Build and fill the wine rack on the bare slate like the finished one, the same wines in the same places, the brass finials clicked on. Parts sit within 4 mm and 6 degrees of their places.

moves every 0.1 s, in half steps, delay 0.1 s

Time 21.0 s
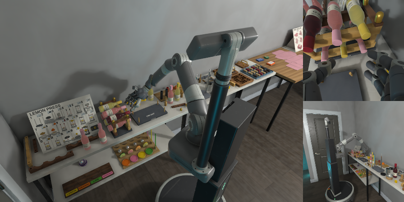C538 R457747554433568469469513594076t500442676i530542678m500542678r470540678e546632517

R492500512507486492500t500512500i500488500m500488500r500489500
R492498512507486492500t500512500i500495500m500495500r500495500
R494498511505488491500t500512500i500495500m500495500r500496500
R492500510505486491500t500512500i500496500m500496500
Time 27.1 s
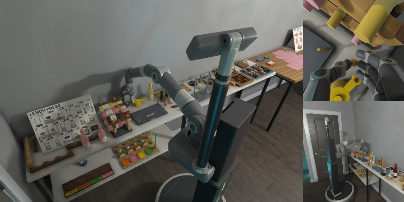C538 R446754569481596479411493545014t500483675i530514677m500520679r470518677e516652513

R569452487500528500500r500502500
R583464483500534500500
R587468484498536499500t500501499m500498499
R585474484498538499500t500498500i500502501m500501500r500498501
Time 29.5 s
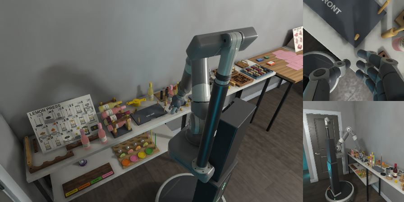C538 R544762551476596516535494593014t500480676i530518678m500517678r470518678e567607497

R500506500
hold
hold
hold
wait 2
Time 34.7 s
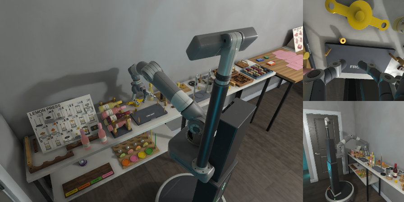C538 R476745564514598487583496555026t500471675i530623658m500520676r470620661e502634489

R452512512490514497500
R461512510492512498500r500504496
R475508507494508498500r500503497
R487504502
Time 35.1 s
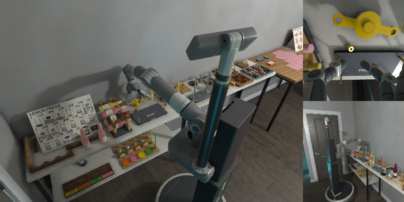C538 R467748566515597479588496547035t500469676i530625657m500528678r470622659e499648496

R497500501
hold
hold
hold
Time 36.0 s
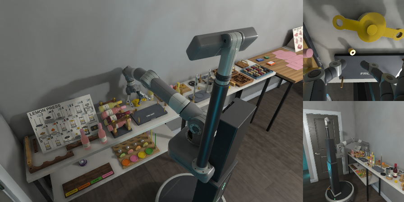C538 R466754566515596478588497547036t500469676i530625657m500528678r470622659e498654499

R500512500
hold
hold
R498514499
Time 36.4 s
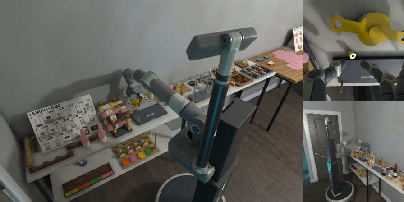C538 R466757566515596478588497546036t500469676i530625657m500528678r470622659e498655499

R496530499
R496538499
R498536499
R500528500502500501500
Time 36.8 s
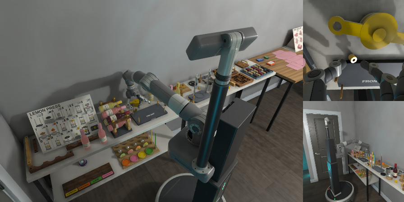C538 R465762566515596478588497547036t500469676i530625657m500528678r470622659e498658500

R500520500
hold
hold
hold
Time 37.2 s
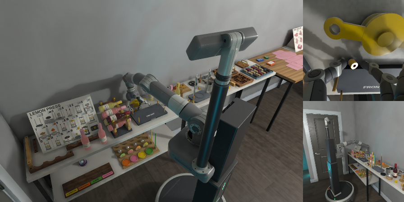C538 R465767566515597479588497547035t500470676i530625657m500528678r470622659e497661500

Rt500504500m500496500r500502498
Rt500511500m500488500
Rt500512500m500488500
R502502501t500502500m500496499
Rt500507497i500497502m500488495r500501499
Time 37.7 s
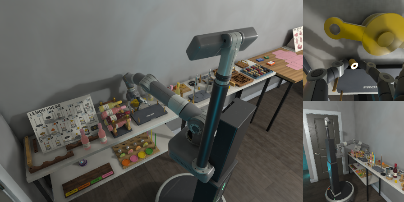C538 R465766566515597479588497547020t500477676i530625657m500520679r470621660e497660500

Rt500514494i500494505m500477489r500497502
Rt500519492i500493506m500473487r500494505
Rt500519492i500492506r500493505
R500498500t500518493i500492506m500479491r500495504
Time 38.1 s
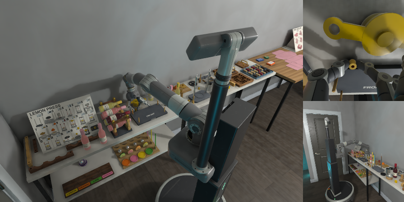C538 R465767566515597479588497547013t500478675i530620661m500515676r470615665e497661500

R500486500t500512496i500492506m500487496r500495503
R500474500t500509497i500492505m500492498r500494504
R500470500i500492505m500491497r500495503
R500476500t500508497i500493504m500490496r500495503
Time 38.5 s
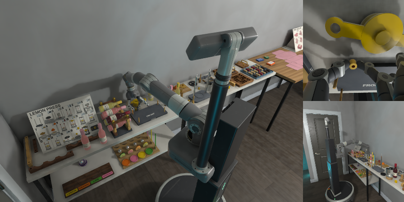C538 R465764566515597479588497547014t500479675i530610669m500516677r470608670e498659500

R500486500i500492504m500489496
Rr500496502
Ri500494503
Ri500495502r500497501
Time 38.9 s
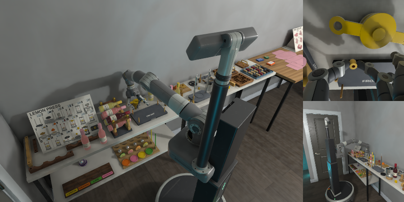C538 R465761566515597479588496547014t500479675i530599674m500517677r470602673e498657499

R500500500500498500500r500497501
R504492499504494501500r500496502
R508482496507488504500r500496502
R514476490513478506500t500509497m500488496r500496502
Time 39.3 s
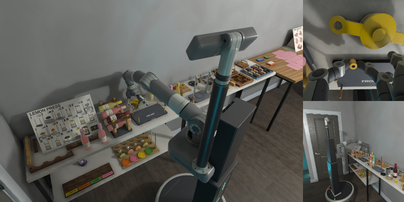C538 R466760566515597481587496549014t500479675i530595676m500517677r470598675e498652497

R518478489518472508500
R520478490520470511500
R522478490517470512500t500511496m500485494
R522478490517470512500t500513495m500482492e519432462
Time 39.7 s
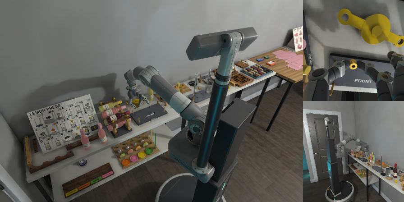C538 R469756564511599495577495564014t500479675i530595676m500517677r470595676e498639489

R520480490517470512500t500515494m500479491
R520480490515470513500t500517493m500476489
R522482490514470515500t500519492m500474488
R525486493513470517500
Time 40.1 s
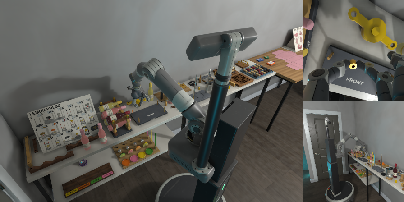C538 R473751562500600509560493580013t500479675i530595676m500516677r470595676e505624483

R523488493513472517500t500520492m500473488
R523492493511472518500
R524494491508470520500
R523496493508470520500e581472530
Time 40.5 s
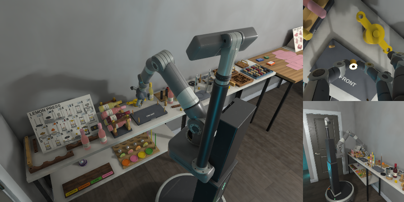C538 R479749560482597517539491592013t500480675i530595676m500516677r470595676e523611486

R523498493508470520500e575480533
R521502492506472521500e577488540
R523504495504472520500e582498546
R525508495503472522500e579508547
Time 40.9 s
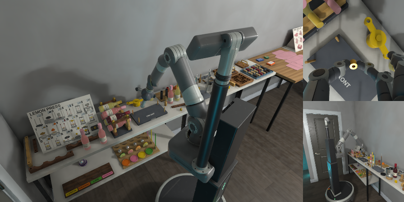C538 R482748559466593518521489597013t500480675i530595676m500516677r470595676e535608491

R523510495503472524500e572514544
R520514496501470523500
R522516497499470523500
R524518497498470525500
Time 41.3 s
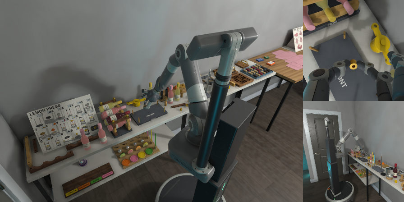C538 R487750557449585511501488599013t500480675i530595676m500516677r470595676e551611500

R522520497496470524500
R522520497494470523500
R522522497493470523500
R522522497493472521500
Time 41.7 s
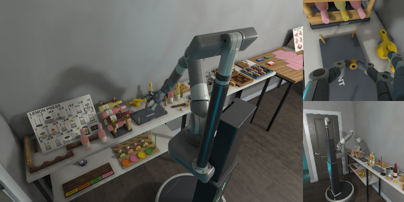C538 R492755556433574494478488597013t500480675i530595676m500516677r470595676e567623514

R520522498494474519500
R516524497493480515500
R509530497495488509500
R504528499496496505500t500518492i500499500m500474488r500499500
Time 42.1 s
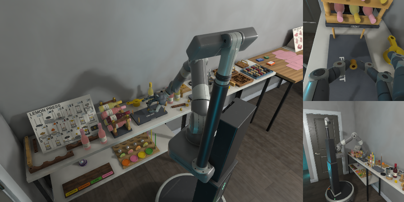C538 R496759555427565479463488592013t500480675i530595676m500516677r470595676e572632520

R500520500t500513495i500498501m500482493r500498500
R500510500500500500500t500508497m500489496r500498501
Rt500507498m500490497
Rt500503499i500501500m500495499r500501500
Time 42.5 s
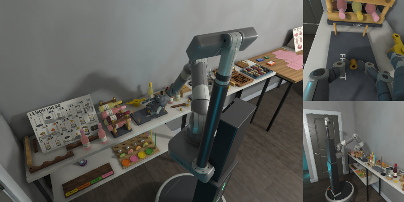C538 R496763555426563477462489592014t500480675i530593677m500517677r470593677e573637523

Rt500499500m500499500
Rt500498500m500500499
Rt500496500m500501499
Rt500495500m500502499
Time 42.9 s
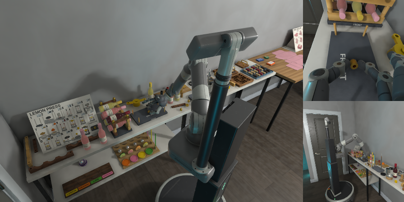C538 R496763555426563477462489592017t500480675i530595677m500520678r470594677e573637523

Rt500492501i500512493m500505500r500513493
Rt500490502i500517491m500506500r500520488
Rt500489502i500517490m500504500r500523486
R501504498t500489502i500516489m500502500r500517488
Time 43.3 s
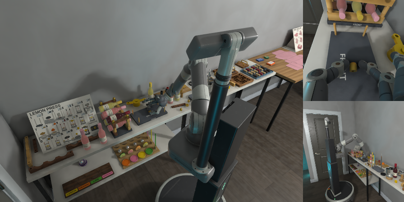C538 R496763555426563477462489592024t500476674i530604671m500524678r470605671e573637523

Rt500490502i500513490r500511492
Rt500490502i500510492
Rr500505496
Rt500490502i500503498r500505496
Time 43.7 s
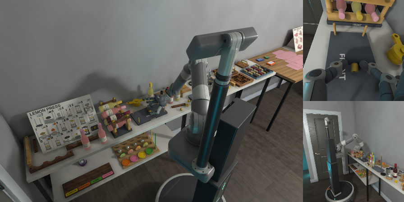C538 R496763555426563477462489592030t500473675i530623659m500526678r470621660e573638523

Rt500490503r500503497
R500498494504500495500t500490503
R500488494506498489500r500502498
R497488495510498482500t500492502
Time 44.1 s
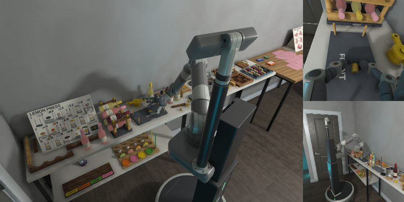C538 R496763555427565478462489592035t500468676i530625657m500526678r470622660e572634521

R496492499515498473500t500501500r500504496
R494496498517498468500t500507499
R494496498517500466500
R495498496519500466500t500506499
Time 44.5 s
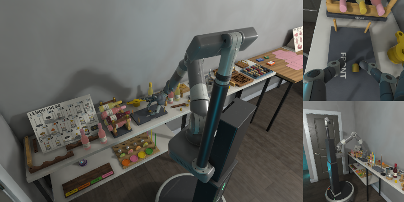C538 R496762555442580484458487590035t500467677i530625657m500526678r470622659e559624513

R495498496520498464500r500504496
R494498498518498464500
R492498498518498464500
R493498496517500466500
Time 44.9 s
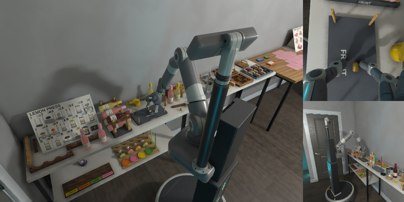C538 R495761554465594496454486588031t500471676i530625657m500526678r470622659e541616503

R495498496517500466500e417488444
R494500498518500464500e421496447
R494500498520500464500e417502444
R493500496520498464500e414510441
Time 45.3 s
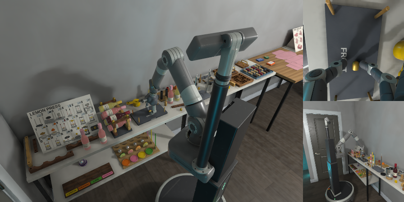C538 R495761554487599507451487586031t500471676i530625657m500526678r470622659e528615494

R493502496518500464500e412520440
R494504498518500464500e407530436
R494504498518500464500
R495502496518500464500
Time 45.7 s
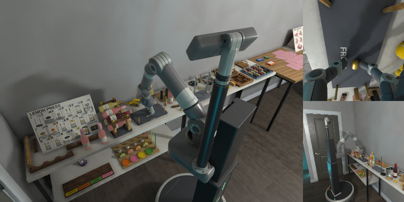C538 R494762554512597520448489584031t500471676i530625657m500526678r470622659e510618482

R495502496521502463500
R496502499521502463500
R494504498518500464500
R497504497517500468500
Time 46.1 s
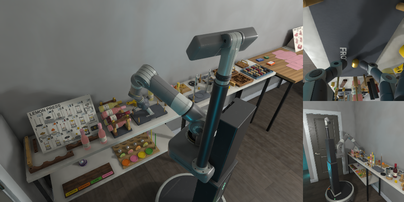C538 R494762553539585534446492584031t500471676i530625657m500526678r470622659e488633464

R497504497516500470500
R496504499514500477500
R498502499509500484500
R500500500505500491500
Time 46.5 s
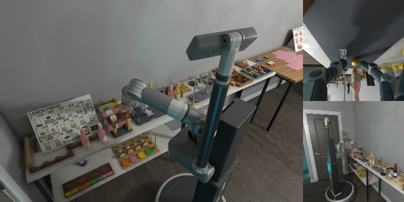C538 R493762553554573542444494583031t500471676i530625657m500526678r470622659e481643457

hold
hold
R502500501
hold
hold
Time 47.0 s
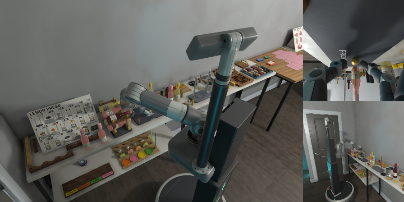C538 R493762553557570543444494583031t500471676i530625657m500526678r470622659e479646455

R501502504500504500500
R503504509500508500500
R505504512500510500500
R503504511500508500500
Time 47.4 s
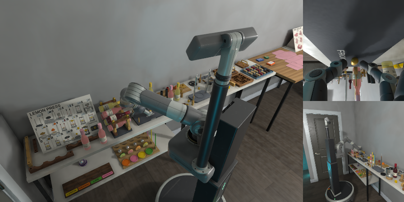C538 R494762555558570541448494585031t500471676i530625657m500526678r470622659e479647457

R500508506499506502500
R501510504i500501499
R499510502
R499510502500500500500t500505500m500497500r500503497
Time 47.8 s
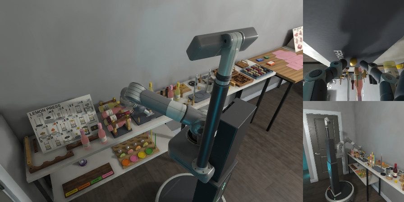C538 R494763556560571538451494587031t500471676i530625657m500526678r470622659e479649460

Rt500508500i500499500m500493500
Rt500506498i500498502m500493498r500502498
Rt500514495i500493506m500482493r500499501
Rt500522492i500493506m500473488r500495504
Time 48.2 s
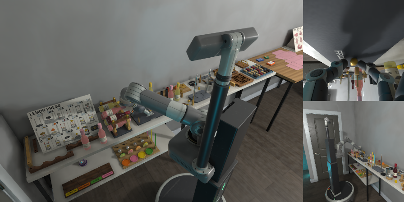C538 R494763555560570538451495587023t500473676i530624658m500519677r470621660e479649460

Rt500523492i500492506m500476489r500493506
Ri500492506m500481492r500492506
Ri500492506r500492506
R499504504i500492505m500480491r500493504
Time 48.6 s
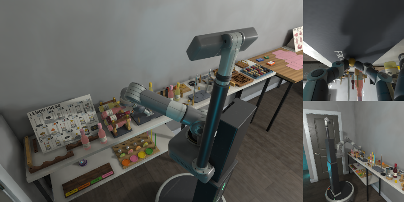C538 R494763555560570538451495587011t500478675i530612667m500512674r470612668e479650460

R504484501501500504500i500492505
R512464495498504506500i500492505m500478490r500497502
R533458483496510513500t500517494i500492505m500479491r500493504
R555468474493516523500t500514495i500493504m500483492
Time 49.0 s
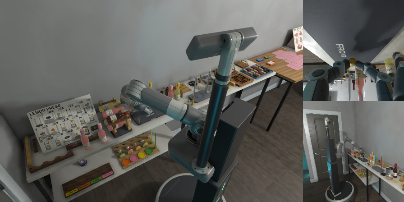C538 R496759555558573536453494588011t500479675i530604672m500513675r470607671e481645460

R565474469491520527500t500511496m500485493r500496502
R567474469491522529500t500513495m500482492r500497501
R566474467493522529500t500515494m500479490r500497501
R565474469493520527500t500517493i500499500m500476488r500497501
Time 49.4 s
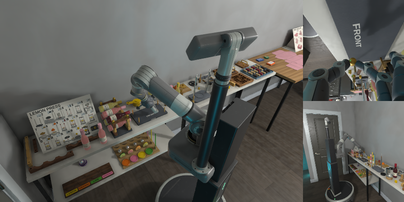C538 R510753548546586523468491594011t500480675i530598675m500514676r470599674e493626463

R564476470493520527500t500518493m500475487r500496502
R561480476495522528500t500519493i500499500m500474487
R557486481497522528500i500497501
R554490488497522528500
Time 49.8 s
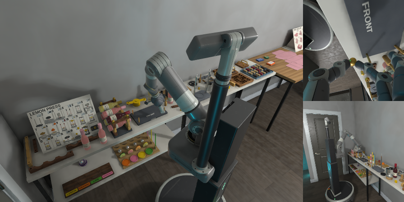C538 R523748541530594515486489598010t500480675i530597675m500514676r470595676e510610467

R550494495499522529500
R546498500501520530500
R542500505501520528500t500516493m500476488r500499500
R539504510503522528500t500514494m500486494
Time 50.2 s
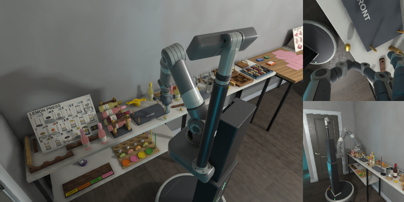C538 R534748540508599511507488599000t500486673i530595676m500504672r470594677e533600474

R535508516505522529500t500511496m500490496e568490531
R527508515503516522500t500496503i500523487m500511506r500523487e549496524
Rr500523486e525498514
R502502501501502503500i500518488r500518489
